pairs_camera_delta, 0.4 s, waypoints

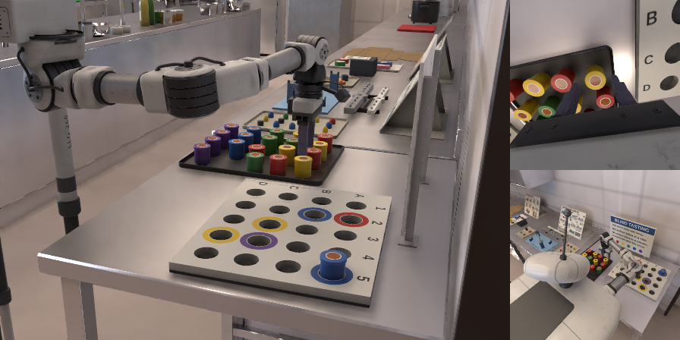R 120 -56 1342, -2 94 34, -30 32 -90, 56. Base. Camera 487, 2 -94 -34

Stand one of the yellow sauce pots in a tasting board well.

position x=+0 y=+22 z=+8 rotation rx=+0.5 ry=-0.4 rz=-0.1 | base forward=+0 left=+0 turn_left=+0.0
